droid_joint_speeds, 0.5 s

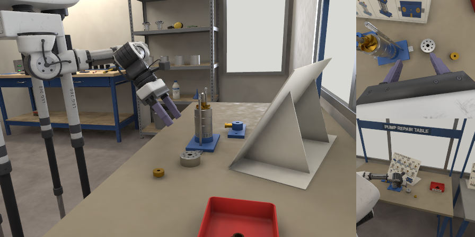R joints -75 93 88 129 -60 -80 103, 728 114 118, 54 20 -82, 35 -94 0, 72. Torso joints 651. Base. Camera 1200 -474 322, -59 76 -26, 80 60 -5

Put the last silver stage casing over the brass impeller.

[0.36, -0.17, 0.25, -0.42, 0.27, 0.13, -0.03, 0.35, 0.000, 0.000, 0.000, 0.000]
